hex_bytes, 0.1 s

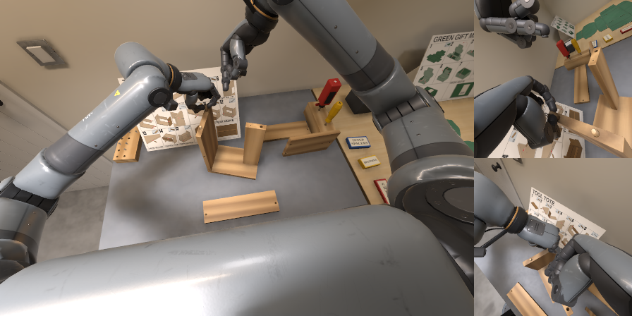R -20 305 357, -18 77 -61, -45 48 75, 0, tips 23 43 81, 23 47 124, 6 44 75, -13 40 67. L -95 422 399, 7 100 7, -77 9 -63, 0, tips 17 -34 107, 25 -54 109, 6 -45 64, -14 -43 57. Base. Head -9 62. Camera 698, 0 89 46, 100 0 0

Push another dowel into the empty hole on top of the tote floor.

800800800800800800FFF800800800800800800800800800800800800800800800800800800FB07FE81A8008017E3802800800800800800800800800800800800
